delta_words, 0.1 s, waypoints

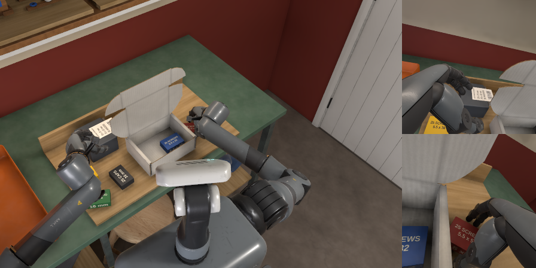R 41 1133 1003, -20 98 -3, -14 0 99, 72, tips 17 2 124, 28 90 125, 6 91 125, -13 41 67. L -274 953 767, 44 65 62, 82 0 -58, 59, tips 16 -9 123, 27 -84 125, 6 -85 125, -13 -40 67. Base. Camera 1167, 5 76 65, 100 -6 0

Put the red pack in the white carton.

R left 1 down 6 tipaway 0 close 1t500500500i500499500m500499500r500500500 L right 0 open 1t500500500i500500500m500500500r500500500
